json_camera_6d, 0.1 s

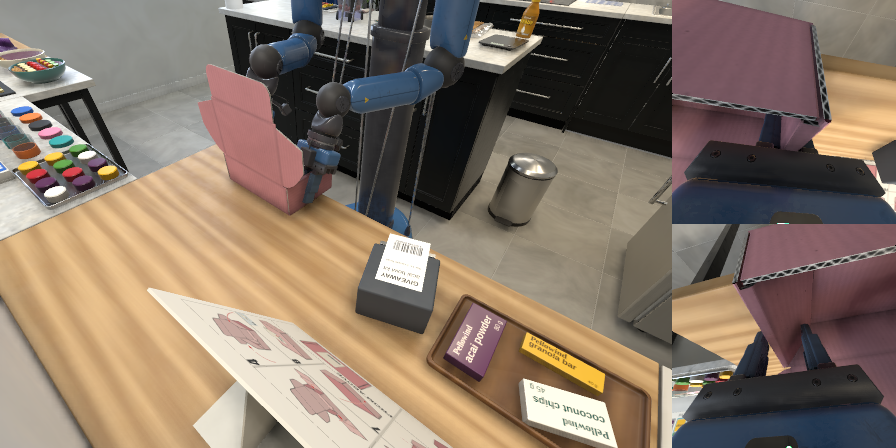R -237 -189 834, -31 89 33, 77 44 -47, 46. L -74 -67 762, -31 89 34, 77 45 -46, 14. Base. Camera 1293, 2 -74 -68
{"right": {"position": [-0.237, -0.189, 0.834], "rotation": [0.561, -0.105, 0.821, 0.766, 0.442, -0.467], "gripper": 0.046}, "left": {"position": [-0.074, -0.067, 0.762], "rotation": [0.562, -0.114, 0.819, 0.766, 0.445, -0.463], "gripper": 0.014}, "base": [0.000, 0.000, 0.000]}

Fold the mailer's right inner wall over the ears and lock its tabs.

{"right": {"position": [-0.240, -0.173, 0.850], "rotation": [0.561, -0.108, 0.821, 0.765, 0.447, -0.463], "gripper": 0.046}, "left": {"position": [-0.074, -0.064, 0.764], "rotation": [0.560, -0.104, 0.822, 0.766, 0.444, -0.465], "gripper": 0.012}, "base": [0.000, 0.000, 0.000]}
